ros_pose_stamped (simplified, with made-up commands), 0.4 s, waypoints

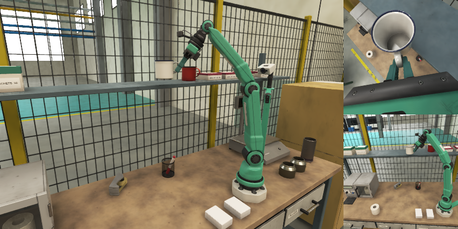R 343 171 644, 51 26 -82, 44 -90 0, 13. Camera -79 1039 678, 45 -86 -25, -89 -46 0
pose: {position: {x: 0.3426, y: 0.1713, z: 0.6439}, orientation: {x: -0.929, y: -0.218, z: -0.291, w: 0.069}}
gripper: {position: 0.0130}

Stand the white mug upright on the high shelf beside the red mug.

pose: {position: {x: 0.3928, y: 0.1083, z: 0.6373}, orientation: {x: -0.944, y: -0.130, z: -0.300, w: 0.042}}
gripper: {position: 0.0001}
